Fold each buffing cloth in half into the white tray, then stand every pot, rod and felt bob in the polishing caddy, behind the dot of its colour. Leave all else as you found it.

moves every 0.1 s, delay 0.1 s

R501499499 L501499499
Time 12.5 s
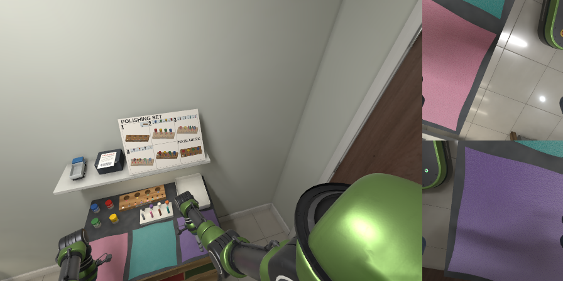C536 R478738361500600500445500583126t500425646i512574647m488574647e514651308 L382731312500600500555500417126t500575645i512426647m488426647e415642259 E466536

E510506
E536522
E569543
E597560
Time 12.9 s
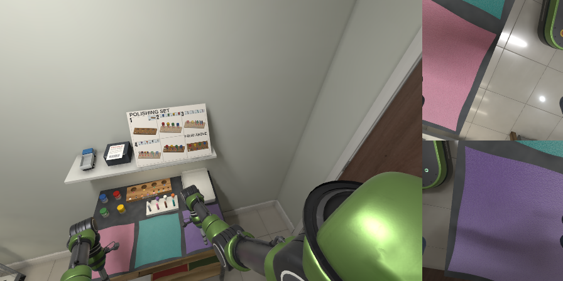C540 R494736363500600500455500589126t500425646i512574647m488574647e523650307 L393730326500600500545500411126t500575645i512426647m488426647e419640270 E473541

E607566
E597560
E568542
hold
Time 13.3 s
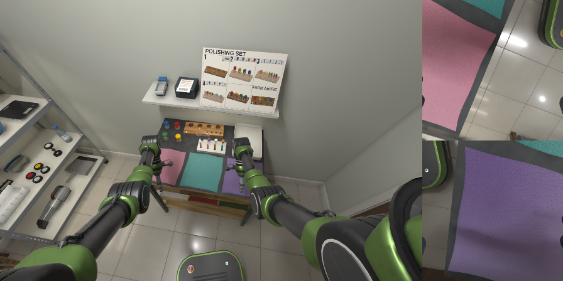C555 R548732358500600500495500600126t500425646i512574647m488574647e552645294 L440725364500600500505500400126t500575645i512426647m488426647e442635302 E497555

hold
hold
hold
hold
hold
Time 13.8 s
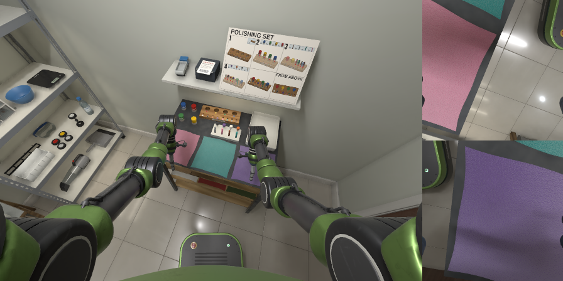C557 R555731355500600500500500600126t500425646i512574647m488574647e555644292 L447725368500600500500500400126t500575645i512426647m488426647e446635306 E500557

R500498500500501500500t500501500i500499500m500499500 L502498498500499500500t500498500i500502500m500502500
R501498501500503500500t500510500i500490500m500490500 L506498497500498500500t500490500i500510500m500510500
R502496503500506500500t500512500i500488500m500488500 L514497496500496500500t500488500i500512500m500512500
R504495505500510500500t500511499i500489499m500489499 L521496495500494500500t500489500i500511500m500511500
R506493507500514500500t500510499i500490499m500490499 L530494494500491500500t500489500i500511500m500511500
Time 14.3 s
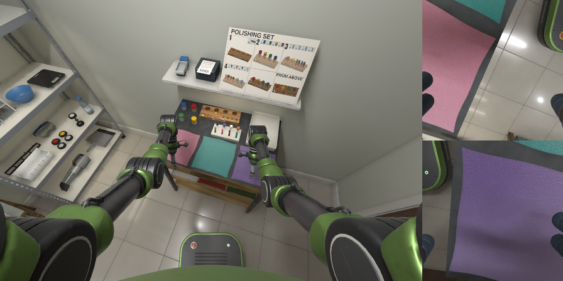C557 R556730357500600500506500600107t500437646i512561647m488561647e556644293 L451724367500600500504500400107t500563646i512438647m488438647e447636304 E500557

R507492508500517500500t500511500i500489500m500489500 L536493493500488500500t500489500i500511500m500511500
R508490509500519500500t500512500i500488500m500488500 L541493492501487500500t500489500i500511500m500511500
R507490510500519500500t500512500i500488500m500488500 L542493491500486500500t500489500i500511500m500511500
R507489511500520500500t500504500i500497500m500497500 L543492491500486499500t500498500i500501500m500501500
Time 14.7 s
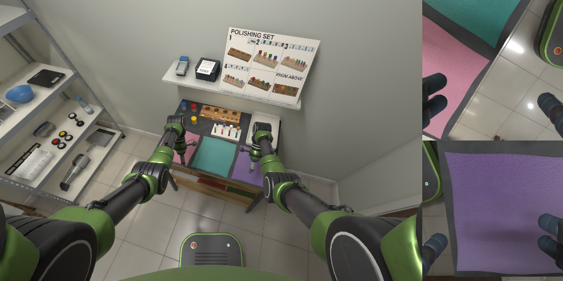C557 R558728360500600500527500596080t500451645i512548647m488548647e558642296 L464722365499600500519500402081t500550646i512452647m488452647e451638301 E500557

R507490511501520500500t500513500i500490500m500490500 L543491491500486499500t500489500i500509500m500509500
R508489511501520500500t500503500i500497500m500497500 L543492491500487499500t500496500i500504500m500504500
R508489511500520500500t500513498i500489499m500489499 L543492492500487500500
R508489511500520500500t500498500i500501500m500501500 L543492492500487500500
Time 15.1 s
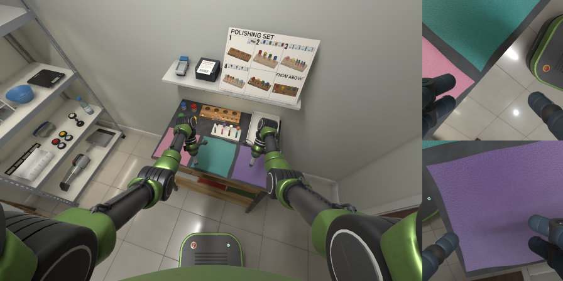C557 R561724364500600500549500587064t500460645i512541646m488541646e560641298 L479720363499600500534500406069t500544646i512457647m488457647e456640297 E500557

R507490510500520500500t500496500 L543492491500486499500
R507490510500520500500 L543493491500486499500
R507490511500520500500 L543493491500486499500
R507489511500520500500 L543492492500486500500
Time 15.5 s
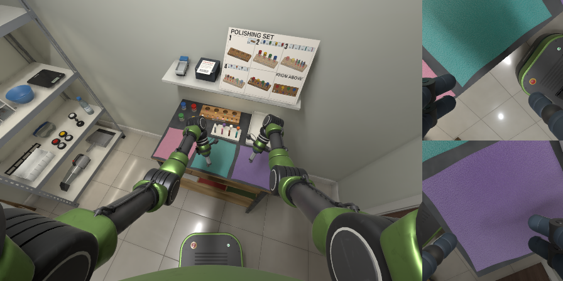C557 R563721368500600499568500573069t500456645i512542647m488542647e563639299 L494717360500600500549500413070t500544646i512457647m488457647e460641295 E500557

R507490511501520500500 L543492492501486499500
R507490510501520500500 L543492492501486499500
R507490510500520500500 L543493492500486499500
R507490510500520500500 L543492492500487500500
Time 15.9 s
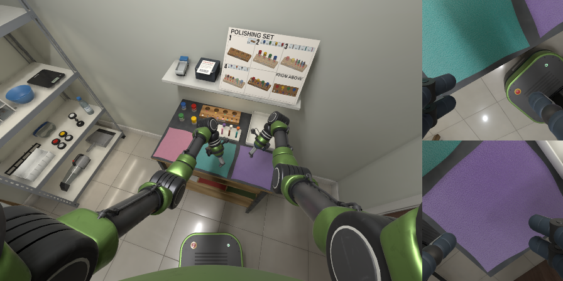C557 R566718372500600500584500554069t500456645i512543647m488543647e565639300 L509715358500600500563500422070t500544646i512457647m488457647e465641293 E500557

R507489511500520500500 L543492492500487500500
R507490511500520500500 L542492492500487499500
R507489511501520500500 L542492492500486499500
R507489511501520500500 L542492491500486499500
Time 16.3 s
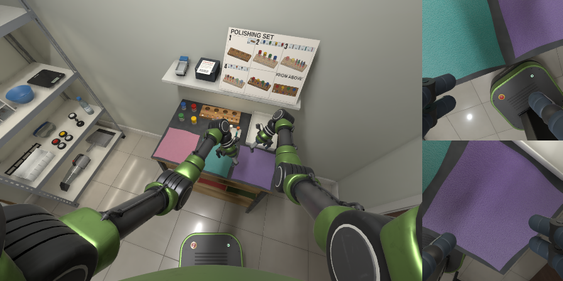C557 R568715377500600499594500533070t500456645i512543647m488543647e567638300 L524713355499600500575500433070t500544646i512457647m488457647e470640292 E500557

R506489511501520500500 L543492491501486500500
R506490511500520500500 L542492491501486500500
R506490511500520500500 L542492492501486499500
R507490511500520500500 L542493492500486499500
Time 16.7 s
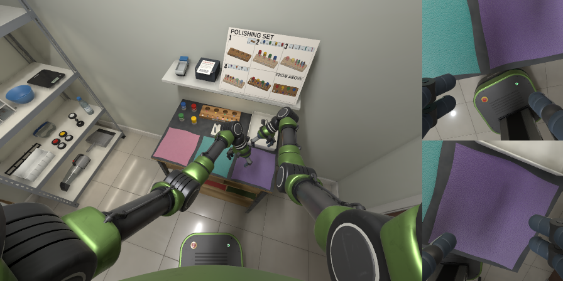C557 R571712381500600500600500509070t500456645i512543647m488543647e568638300 L539710353499600500585501447070t500544646i512457647m488457647e476638292 E500557

R507489510500520500500 L542492492500487499500
R507489510500519499500 L542492492500487499500
R506490510500519499500 L540493492500487499500
R505491509501517500500 L535493493500488499500
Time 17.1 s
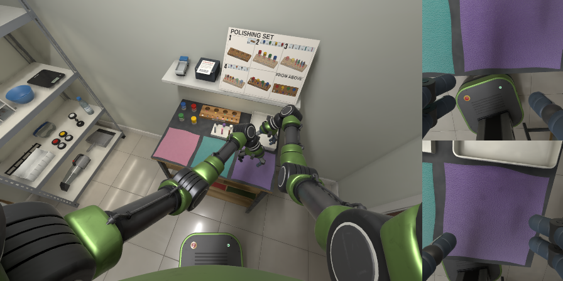C557 R573709385500600499599500486070t500456645i512543647m488543647e569638300 L554708351500600500592500461070t500544646i512457647m488457647e483634292 E500557

R504492507501514500500 L529494493501490500500
R502494505501510500500 L520495495501493500500
R501496503500506500500 L513497496
R500498501500503500500 L506498498500498499500
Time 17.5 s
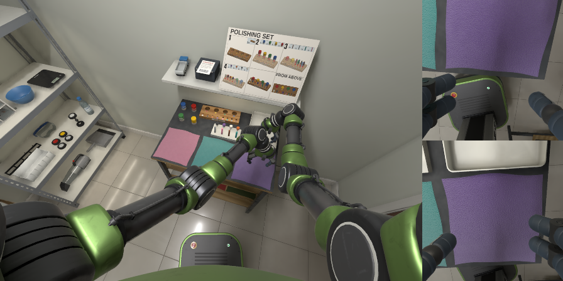C557 R575707387500600500596500472070t500456645i512543647m488543647e569638300 L562707349499600500595501470070t500544646i512457647m488457647e488631292 E500557

hold
hold
hold
hold
hold
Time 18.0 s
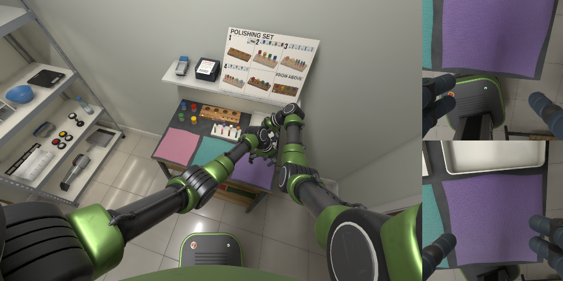C557 R575707388500600500596500471070t500456645i512543647m488543647e569638300 L563707349500600500596500471070t500544646i512457647m488457647e488631292 E500557

R499498498 L499498498
R498498497 L498498497
R498497497
hold
L498498498
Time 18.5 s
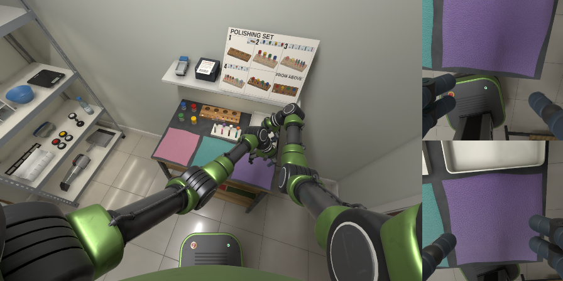C557 R575706387500600500596500471070t500456645i512543647m488543647e569638299 L563706349500600500596500471070t500544646i512457647m488457647e488631292 E500557

hold
hold
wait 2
R498499498 L498499498
R497499497 L497499498 B501499500
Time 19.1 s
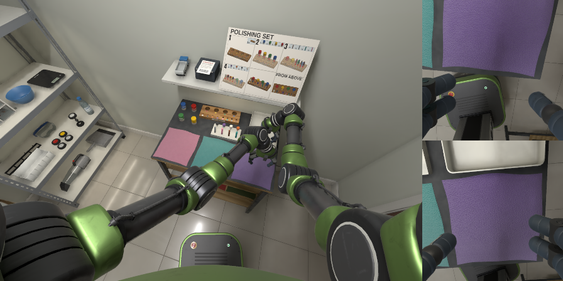C557 R575706387500600500596500471070t500456645i512543647m488543647e569638299 L563706349500600500596500471070t500544646i512457647m488457647e488632292 E500557

R496499496 L496499497 B502498500
R496499496 L496499496 B503496500
R495500495 L495499495 B504496500
R494499494 L494500494 B504495500
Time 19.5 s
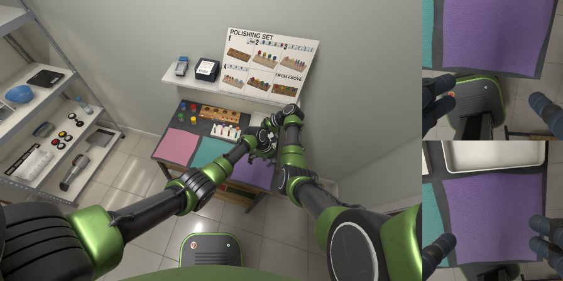C557 R574706386500600500596500471070t500456645i512543647m488543647e569639298 L562706348500600500596500471070t500544646i512457647m488457647e487633291 E500557

R493499493 L492499493 B505495500
R491498493 L491499492 B505494500
R490499491 L490499491 B506494500
R489499491 L489499491 B506493500
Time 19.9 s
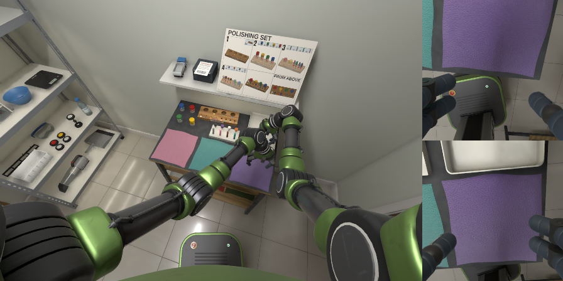C557 R572706384500600500596500471070t500456645i512543647m488543647e567641296 L560706346500600500596500471070t500544646i512457647m488457647e484636288 E500557

R489499490 L489499490 B507492499
R489499489 L489499490 B508491499
R489499489 L488500489 B508490500
R488499489 L487500488 B509490500
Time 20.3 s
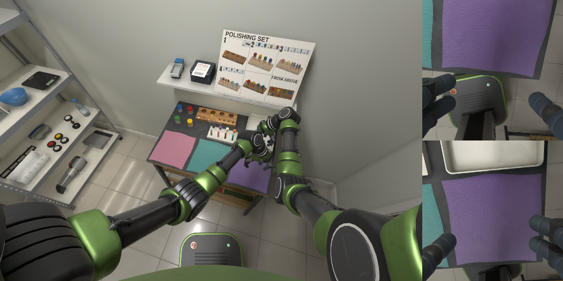C557 R568706382500600500596500471070t500456645i512543647m488543647e565643292 L557706343500600500596500471070t500544646i512457647m488457647e481639285 E500557

R486499488 L486500487 B509490500
R485499487 L486499487 B510490500
R484499486 L484499486 B510489500
R484499486 L484499486 B510488499
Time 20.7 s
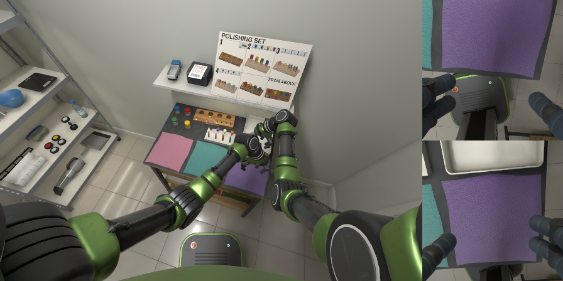C557 R563706377500600500596500472070t500456645i512543647m488543647e563647287 L551706339500600500596500471070t500544646i512457647m488457647e476644280 E500557

R484499485 L484499486 B510488499
R484499485 L485500485 B511488500
R484500485 L484499485 B511488500
R483499485 L483500485 B511487500
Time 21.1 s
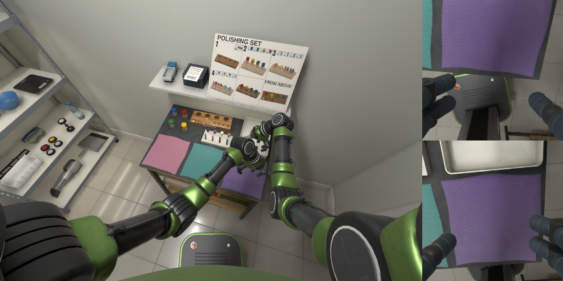C557 R558706373500600500596500471070t500456645i512543647m488543647e560649282 L546706334500600500596500471070t500544646i512457647m488457647e471648275 E500557

R483499485 L482500485 B511487500
R483499484 L482499484 B512487500
R483500484 L483499485 B512487499
R483499485 L483499485 B512487499
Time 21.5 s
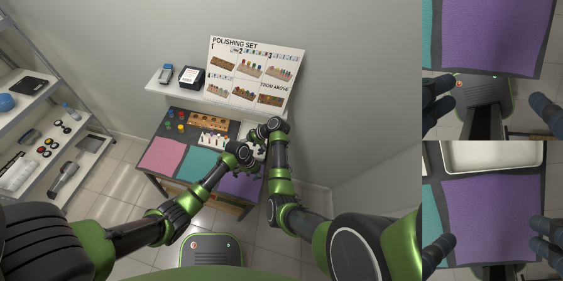C557 R553706368500600500596500471070t500456645i512543647m488543647e558651277 L541706330500600500596500471070t500544646i512457647m488457647e466650270 E500557

R482499485 L483500485 B511487500
R483499485 L483499484 B511487500
R483500484 L482500484 B511487500
R483499484 L483499484 B511487499
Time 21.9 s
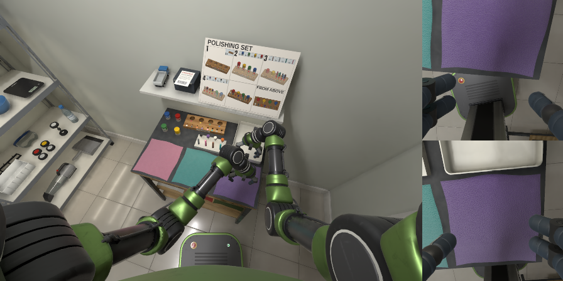C557 R548706363500600500596500471070t500456645i512543647m488543647e556653272 L536706325500600500596500471070t500544646i512457647m488457647e461653265 E500557

R484500485 L483500485 B511488499
R484499486 L484500485 B511488500
R484499486 L484500486 B511488500
R484499486 L485499487 B510488500
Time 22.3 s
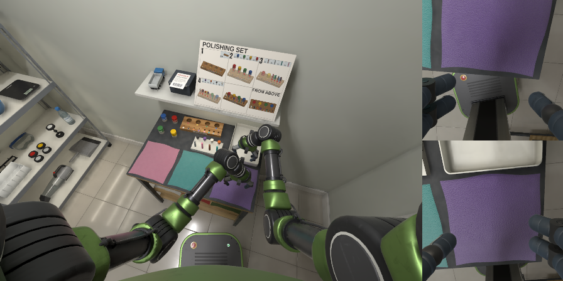C557 R542706358500600500596500471070t500456645i512543647m488543647e555655267 L530706320500600500596500471070t500544646i512457647m488457647e456655259 E500557

R485499486 L486499487 B510489500
R486499486 L486499487 B509490500
R487499488 L486500487 B509490499
R487500488 L487499488 B508490499
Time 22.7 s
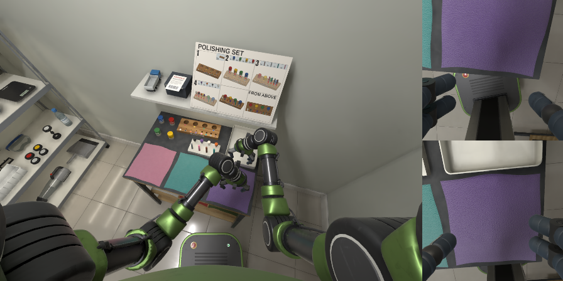C557 R537706354500600500596500472070t500456645i512543647m488543647e554655262 L525706315500600500596500471070t500544646i512457647m488457647e452656255 E500557

R488499489 L488500488 B508491500
R489499490 L489499490 B507492500
R489499490 L489500490 B507492500
R490500490 L490499491 B506493500
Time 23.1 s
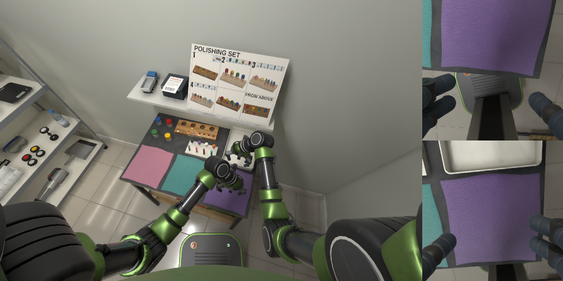C557 R533706351500600500596500471070t500456645i512543647m488543647e554656259 L521706312500600500596500471070t500544646i512457647m488457647e449657251 E500557

R491499491 L491500491 B506494500
R492499492 L492500492 B505495500
R493499493 L493499494 B505495500
R494500494 L494500495 B504496500
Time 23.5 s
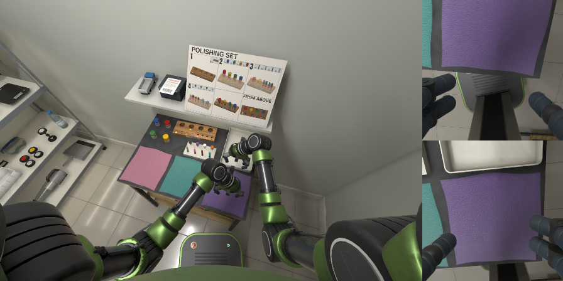C557 R530706348500600500596500472070t500456645i512543647m488543647e554656257 L519706310500600500596500471070t500544646i512457647m488457647e447657248 E500557

R495500495 L495500495 B503496500
R496499496 L496500496 B502497500
R497499497 L497499496
B501499500
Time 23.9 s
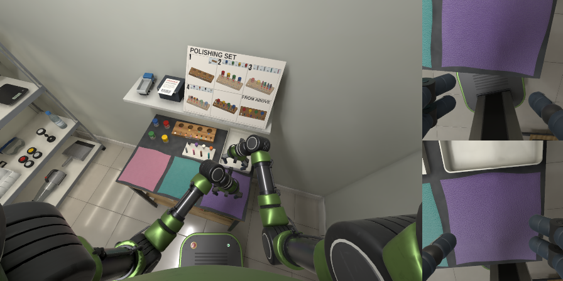C557 R529706347500600500596500471070t500456645i512543647m488543647e553656256 L517706309500600500596500471070t500544646i512457647m488457647e445657247 E500557

hold
hold
hold
R500504499 L500504499
R499509498 L499509499
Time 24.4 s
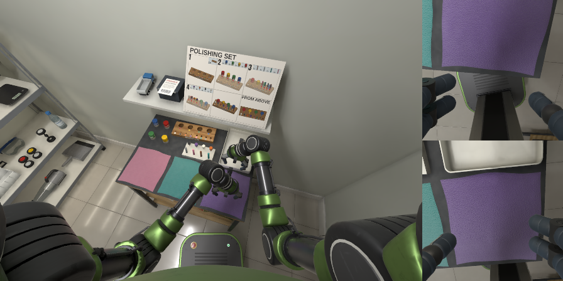C557 R529706347500600500596500471070t500456645i512543647m488543647e554656256 L517706308500600500596500471070t500544646i512457647m488457647e446657247 E500557

R499519498 L499520498
R499528498 L498529498
R499537498 L498537498
R498541498 L497541499
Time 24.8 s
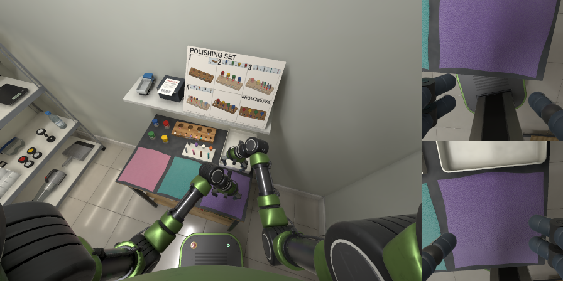C557 R529713347500600500596500472070t500456645i512543647m488543647e554656256 L517713308500600500596500471070t500544646i512457647m488457647e445657247 E500557

R498543498 L497543499
R498544498 L497544498
R499544498 L498544498
R499544498 L498544498
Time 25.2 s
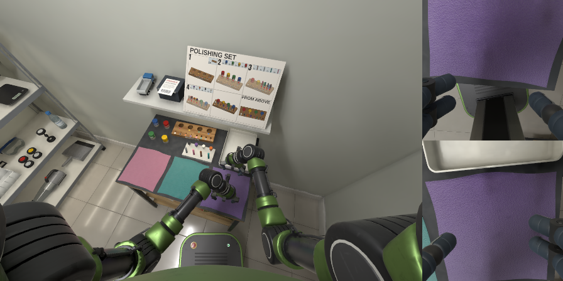C557 R528729346500600499596500472070t500456645i512543647m488543647e554656258 L516729308500600500596500471070t500544646i512457647m488457647e446657247 E500557

R499541497 L498542499501499500500
R499538497 L498538499
R499529498 L498529498
R499520498 L499519498
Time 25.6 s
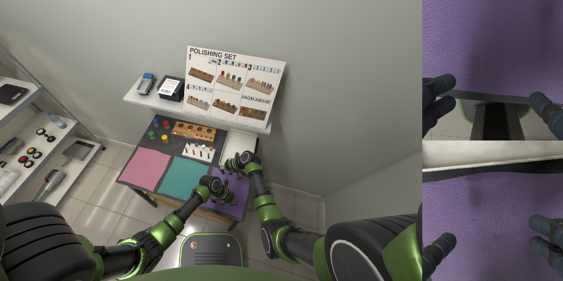C557 R528743346500600499596500472070t500456645i512543647m488543647e553656261 L515743308500600500596500472070t500544646i512457647m488457647e448657250 E500557

R499510499 L499510499
hold
hold
hold
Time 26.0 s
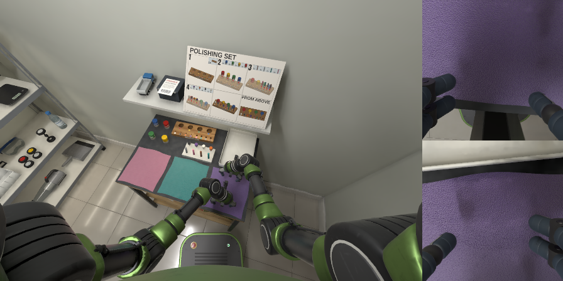C557 R528747346500600500596500472070t500456645i512543647m488543647e553655263 L515747308500600500596500472070t500544646i512457647m488457647e449657251 E500557

hold
hold
L501500499
R501500500
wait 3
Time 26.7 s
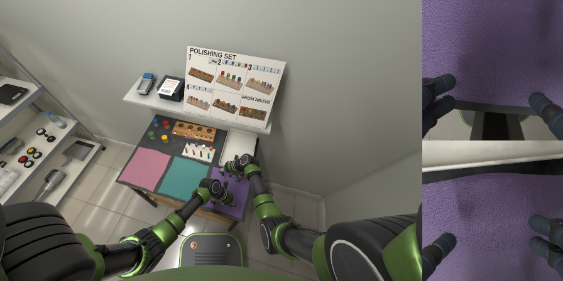C557 R528747346500600500596500472070t500456645i512543647m488543647e553655263 L515747308500600500596500472070t500544646i512457647m488457647e449657251 E500557

R499499499
L500499500
hold
R500499499e500505498 Le500505500
Re500509496 Le498508498
Re500512495 Le497512497
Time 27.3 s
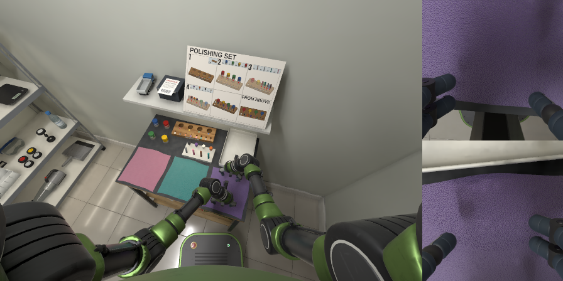C557 R528746346500600500596500471070t500456645i512543647m488543647e553656262 L516746308500600500596500472070t500544646i512457647m488457647e449657251 E500557

R500498499e500513495 Le497513497
Re500515495 Le497514497
Re500516495 Le497516496
Re500518494 L500499499e497518496
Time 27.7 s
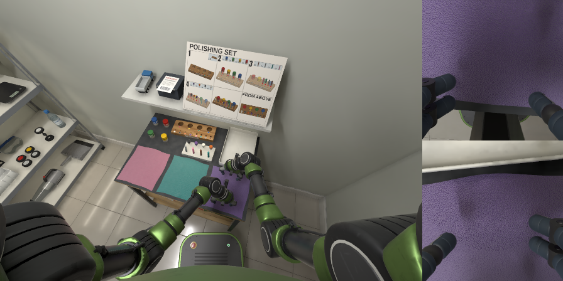C557 R528741346500600500596500472070t500456645i512543647m488543647e553656260 L516741308500600500596500472070t500544646i512457647m488457647e447657249 E500557

Re500520494 Le497520496
Re500522494 Le497522496
Re500524495 Le497523496
Re500525495 Le497524496
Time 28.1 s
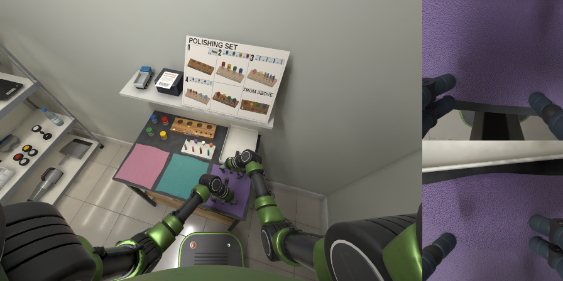C557 R528734346500600500596500472070t500456645i512543647m488543647e553656258 L516734308500600501596500472070t500544646i512457647m488457647e446657248 E500557

Re500526495 Le497525497
Re500526496 Le498526497
Re500526497 Le498526498
Re500526498 Le499526498
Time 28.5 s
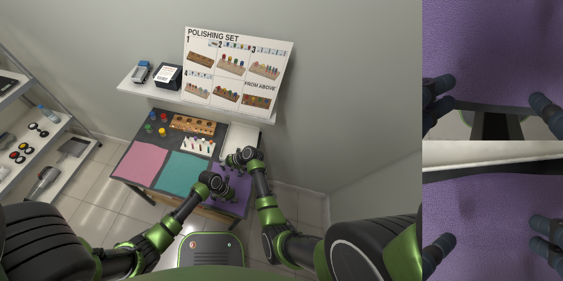C557 R528725346500600500596500472070t500456645i512543647m488543647e554656256 L516725308500600501596500472070t500544646i512457647m488457647e445657246 E500557

Re500526498 Le499526499
Re500526499 L499499499e499526499
Re500526500 Le500526500
Re500526500 Le500526501
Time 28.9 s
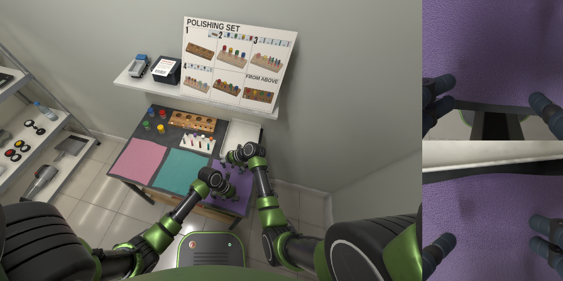C557 R528716346500600500596500471070t500456645i512543647m488543647e554657255 L516716308500600500596500472070t500544646i512457647m488457647e444657246 E500557

Re500526501 Le501526501
Re500526502 Le502526502
Re500526502 Le502526502
Re500526503 Le502526503
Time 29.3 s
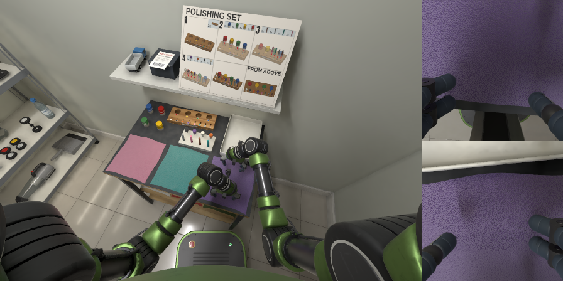C557 R528708346500600500596500472070t500456645i512543647m488543647e554655255 L515708308500600501596500472070t500544646i512457647m488457647e444656246 E500557

Re500526504 Le503526503
Re499526504 Le503526504
Re499526505 L500500499e504526504
Re499526506 Le504526505
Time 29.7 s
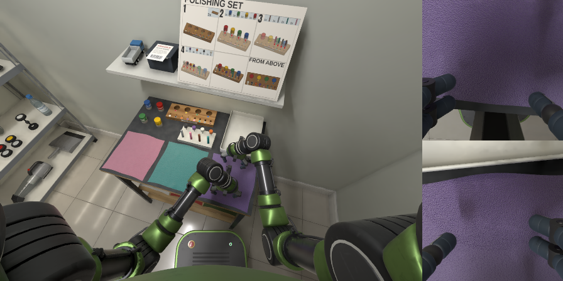C557 R528698346500600500596500471070t500456645i512543647m488543647e554656256 L515698308500600501596500472070t500544646i512457647m488457647e445657247 E500557

Re499526507 Le504526506
Re499524507 Le505524506
Re499520506 Le504521505
Re499517505 Le504517505
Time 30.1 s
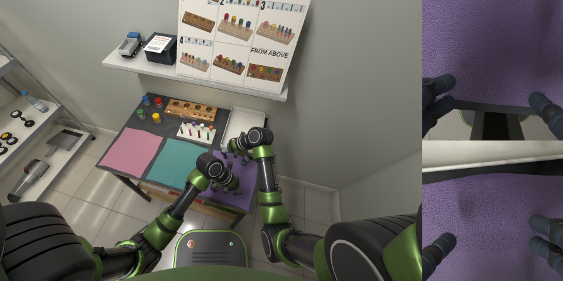C557 R528689346500600500596500471070t500456645i512543647m488543647e553656258 L516690308500600501596500472070t500544646i512457647m488457647e446657248 E500557

Re499514505 L500500499e503514504
Re499512504 Le503512504
R499501500
Re500507503 Le502508503
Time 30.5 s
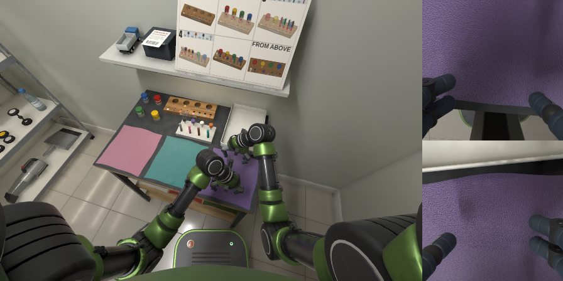C557 R528685346500600500596500471070t500456645i512543647m488543647e553656259 L516685308500600500596500472070t500544646i512457647m488457647e447657249 E500557

hold
R500500499
hold
hold
L500501499
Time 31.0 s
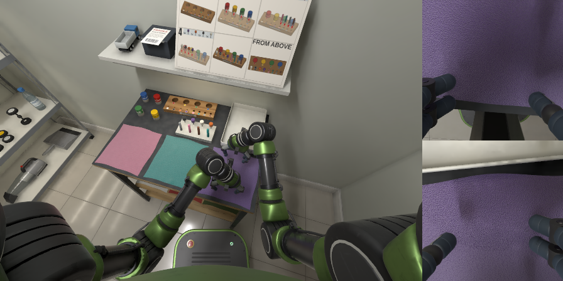C557 R528684346500600500596500471070t500456645i512543647m488543647e553656260 L516684308500600500596500472070t500544646i512457647m488457647e448657250 E500557

R500502499 L500502499
R500504499 L499504499
R500507499 L499508499
R500510499 L499511499
R500512499 L500512499
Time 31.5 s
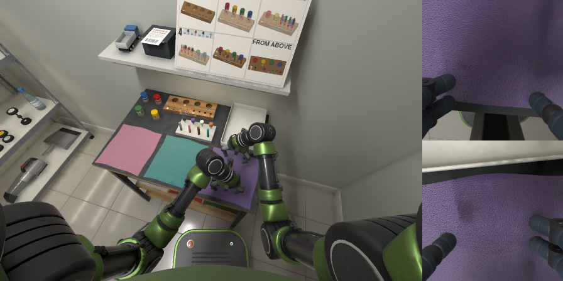C557 R528686346500600500596500472070t500456645i512543647m488543647e553656259 L515686308500600500596500472070t500544646i512457647m488457647e447657249 E500557

R500513499 L500513499
R500513499 L500513499
R499512499 L500513499
R499510499 L500510499
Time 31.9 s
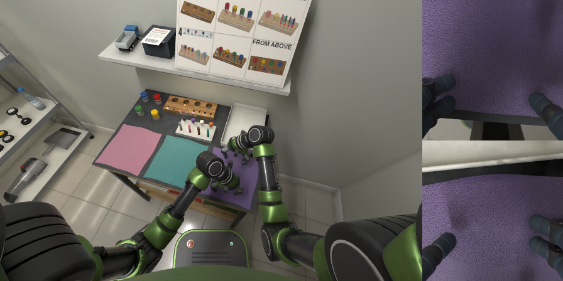C557 R528690346500600500596500471070t500456645i512543647m488543647e553656258 L516690308500600500596500472070t500544646i512457647m488457647e446657248 E500557

R499507499 L500507499
R500504499
hold
hold
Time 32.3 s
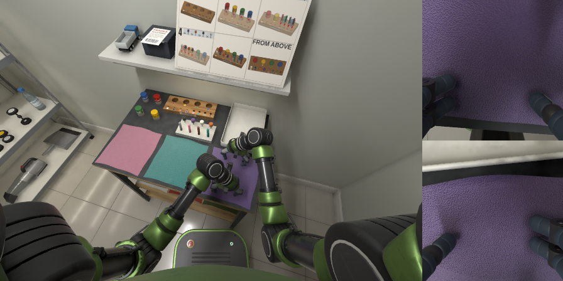C557 R528693346500600500596500471070t500456645i512543647m488543647e554656258 L516693308500600500596500472070t500544646i512457647m488457647e446657248 E500557

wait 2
R500501499 L499501500
L499502499
R500502499i500501500m500501500 L500502499
hold
Lm500500499
hold
Lm500501500
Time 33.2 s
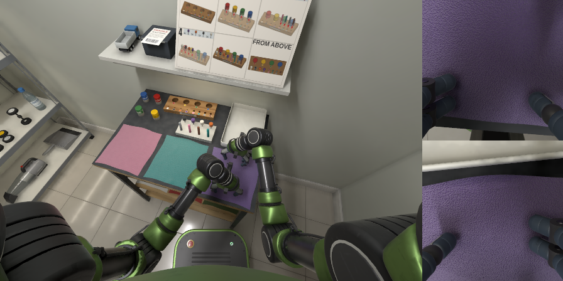C557 R528693347500600500596500471069t500456645i512542646m488542646e554656258 L516693308500600501596500472070t500544646i512457647m488457646e446657248 E500557

Lt500500499
Rt500505500i500497500m500497500 Lt500496499i500503499m500504500
Rt500515498i500489499m500489499 Lt500485498i500512499m500512499
Rt500525496i500481498m500481498 Lt500474495i500521497m500521497
Rt500523495i500479497m500480497 Lt500476495i500521497m500522497
Rt500513497i500484498m500486498 Lm500515498
